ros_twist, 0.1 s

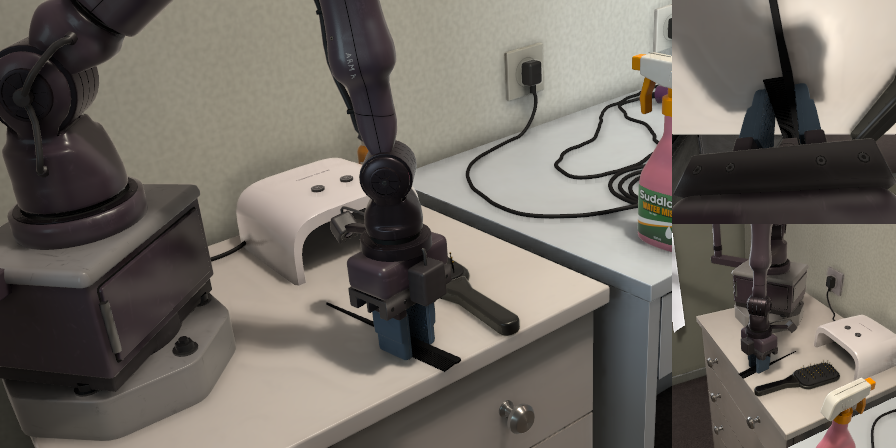R 293 87 773, 0 0 -100, 47 88 0, 24. Camera 509 -581 1216, -35 85 -40, 94 33 -13

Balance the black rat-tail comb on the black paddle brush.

twist: {linear: {x: 0.000, y: 0.000, z: 0.063}, angular: {x: 0.00, y: 0.00, z: 0.00}}
gripper: {position: 0.022}
